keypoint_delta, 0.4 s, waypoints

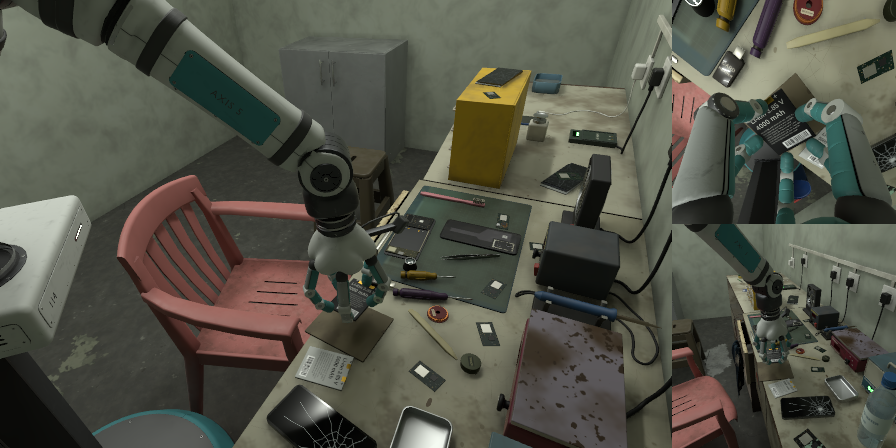R -7 494 490, 10 100 2, -63 7 -78, 66, tips 0 -44 147, 33 -11 146, 20 34 146, -19 34 146, -34 -11 146. Camera 560, -4 57 82, 100 6 0

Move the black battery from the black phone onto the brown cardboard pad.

R505519488467507483484494507t500515496i486505494m493483494r506484494l515505494
